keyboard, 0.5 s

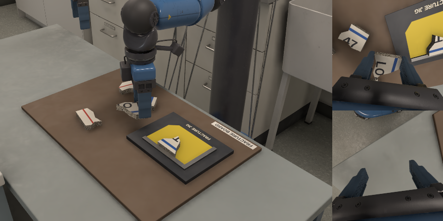R -261 473 1189, 0 100 0, 39 0 -92, 94. L -51 528 790, 0 100 1, 22 1 -98, 58. Base. Camera 595, 1 57 82, 100 -1 0

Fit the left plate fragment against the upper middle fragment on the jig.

L> d87 s96 e46 x12
